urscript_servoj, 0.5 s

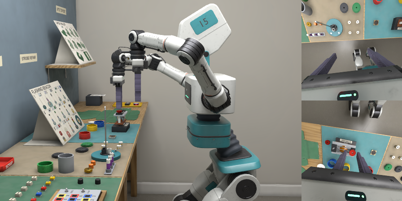R joints 120 29 -103 83 -65 95 57, 493 -152 141, 0 0 -100, 9 100 0, 41. L joints 147 36 -117 95 -46 98 -129, 396 193 243, 0 0 -100, 0 -100 0, 128. Torso joints 207. Base. Camera 414 1798 476, -5 -99 -15, -100 5 0
servoj([2.0919, 0.5132, -1.8056, 1.4544, -1.1274, 1.6560, 1.0014]) # right
rq_move(174) # right
servoj([2.5718, 0.6361, -2.0416, 1.6520, -0.7965, 1.7164, -2.2601]) # left
rq_move(0) # left
set_torso([0.207])
set_base([0.000, 0.000, 0.0000])

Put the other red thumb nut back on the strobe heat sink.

servoj([2.0798, 0.6590, -1.7406, 1.5072, -1.1781, 1.7388, 0.3020]) # right
servoj([2.5714, 0.6368, -2.0419, 1.6545, -0.7972, 1.7147, -2.2590]) # left
